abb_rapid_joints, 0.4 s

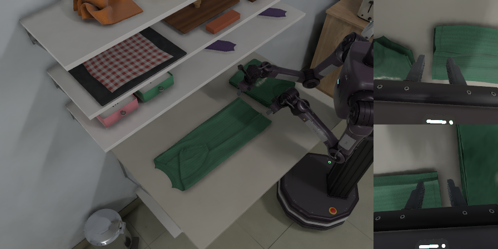R joints 26 3 -13 88 -27 -101 -104, 593 -168 86, 25 -19 -95, -62 -79 -1, 42. L joints -1 -1 -35 119 -1 -94 -2, 417 -34 100, 33 -26 -91, 61 79 0, 40. Torso joints 755. Base. Camera 552 1189 1495, 17 -59 -79, -98 -21 -6
T_ROB_R: MoveAbsJ [26.2,3.2,-13.2,87.5,-27.2,-101.4,-104.2], vmax, fine, tool0;
T_ROB_R: g_MoveTo 41.8;
T_ROB_L: MoveAbsJ [-1.3,-0.8,-35.4,119.3,-0.9,-93.9,-1.8], vmax, fine, tool0;
T_ROB_L: g_MoveTo 40.1;
Set_torso [754.9];
Set_base [0.0,0.0,0.0];

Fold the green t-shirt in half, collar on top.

Set_base [-0.8,-11.0,0.6];
